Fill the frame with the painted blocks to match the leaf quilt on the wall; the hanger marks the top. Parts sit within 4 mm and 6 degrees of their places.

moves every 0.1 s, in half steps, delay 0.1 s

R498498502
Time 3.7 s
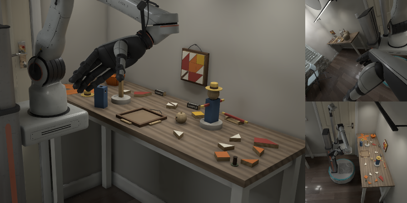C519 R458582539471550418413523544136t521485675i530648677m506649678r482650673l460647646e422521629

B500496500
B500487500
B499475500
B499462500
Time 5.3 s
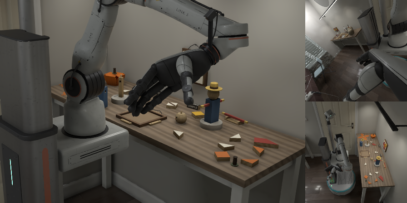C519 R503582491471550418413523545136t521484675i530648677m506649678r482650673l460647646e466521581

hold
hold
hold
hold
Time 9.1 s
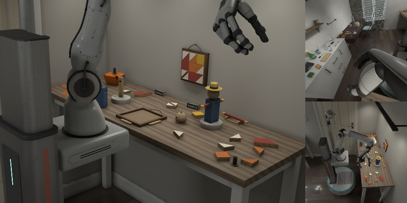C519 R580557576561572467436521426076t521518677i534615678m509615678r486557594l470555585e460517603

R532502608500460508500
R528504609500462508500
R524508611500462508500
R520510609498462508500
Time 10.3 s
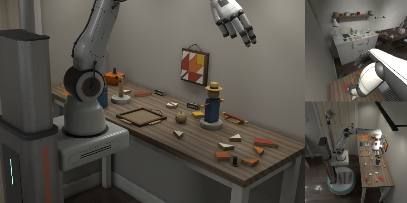C519 R588568651551585510507507401076t521518677i534615678m509615678r486557594l470555585e465521617

R482534609495466510500
R480536605495466510500
R476538604494466508500
R470542602494468508500
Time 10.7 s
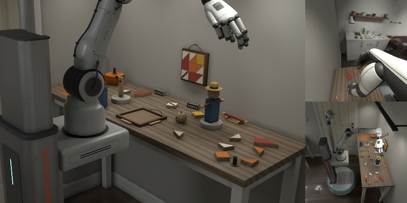C519 R583576675541590517531503405076t521518677i534615678m509615678r486557594l470555585e467523625

R466544602493468510500
R463546598493468510500
R459548598493468510500
R455550593492470508500
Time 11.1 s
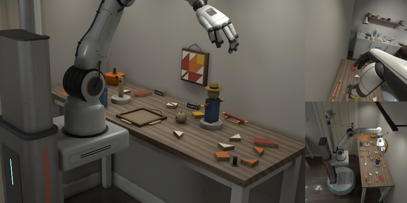C519 R575586698530594519552500415076t521518677i534615678m509615678r486557594l470555585e468527633

R451554591492470508500
R449554589493470510500
R449556585491470511500
R444560581490470509500
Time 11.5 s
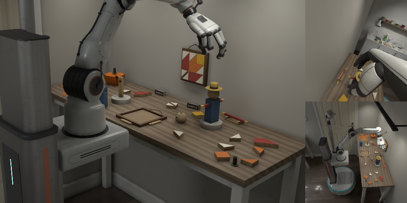C519 R563598717519597516570498428076t521518677i534615678m509615678r486557594l470555585e467531641

R440562579490470509500
R436562576490470509500
R436564570490472509500
R432568566490472509500
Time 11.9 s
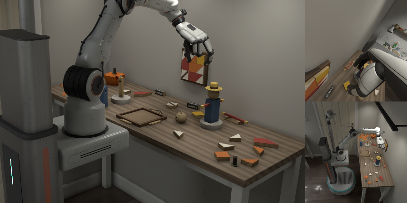C519 R549612734510599511584497446076t521518677i534615678m509615678r486557594l470555585e465537650

R430570564490472509500
R433566556490474509500
R435564548490476509500
R446552537492480506500
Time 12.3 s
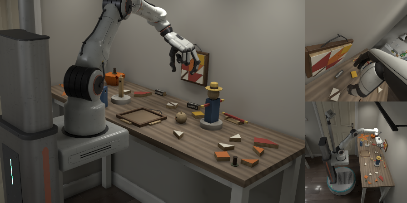C519 R534627747503600503593499464076t521518677i534615678m509615678r486557594l470555585e462543658

R459538526494486504500
R475526513496490504500
R488510505
hold
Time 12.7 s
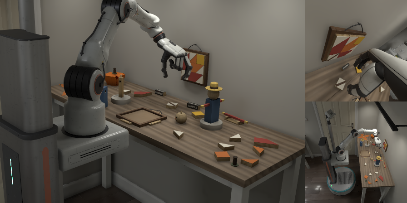C519 R527634751500600499596500471076t521518677i534615678m509615678r486557594l470555585e461545662

hold
hold
hold
hold
R502496494
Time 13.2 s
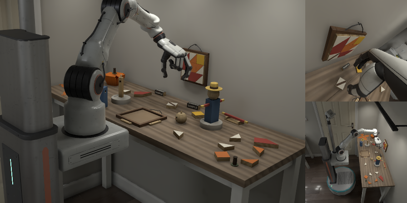C519 R527633751500600500596500471076t521518677i534615678m509615678r486557594l470555585e461545661

hold
hold
hold
R500502498
R500512498e500514500
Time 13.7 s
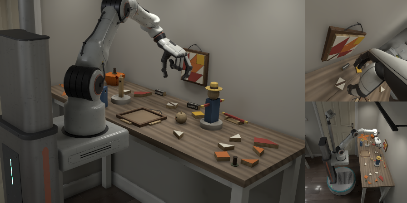C519 R528633751500600500596500471076t521518677i534615678m509615678r486557594l470555585e461545661

R500526496e500530500
R500540496e500542500
R500548498e500544502
R500548498e500542502
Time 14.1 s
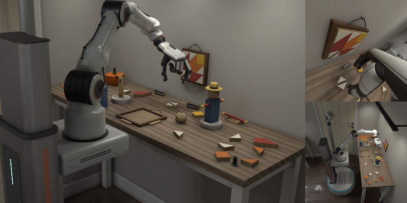C519 R528640751500600500596500471076t521518677i534615678m509615678r486557594l470555585e461553661

R500542496e500540502
R500532496e500538500
R500530498e500540500
R500534498e500542500
